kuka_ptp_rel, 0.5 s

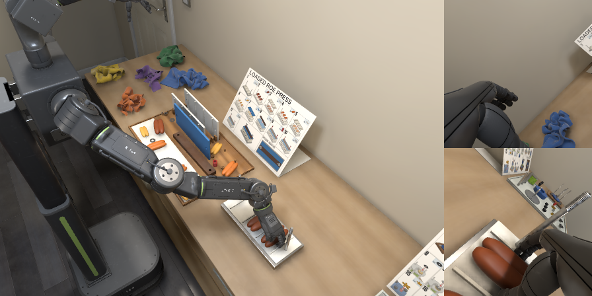R joints 41 51 -38 37 27 -61 79, 487 -666 49, 0 0 -100, 4 -100 0, 50, tips 13 9 105, 20 71 105, 6 71 106, -8 35 48, -18 34 44. L joints 136 79 -113 113 83 -64 31, 511 345 453, 20 -2 -98, -98 9 -20, 81, tips 13 10 103, 18 -89 104, 3 -90 105, -11 -90 102, -24 -88 86. Torso joints 862. Base. Camera 11 -1053 1082, 39 58 -71, 83 -56 0

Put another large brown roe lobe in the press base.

R: PTP_REL {A1 -0.94, A2 1.70, A3 0.47, A4 3.65, A5 0.58, A6 -2.17, A7 0.51}
R: GRIP(58.8)
R: SET_thumb({thumb_x 0.1, thumb_y -3.1, thumb_z -0.9})
R: SET_middle({middle_x 0.0, middle_y 1.1, middle_z 0.0})
R: SET_ring({ring_x 0.1, ring_y -0.2, ring_z 1.3})
R: SET_little({little_x -0.4, little_y 0.0, little_z 1.0})
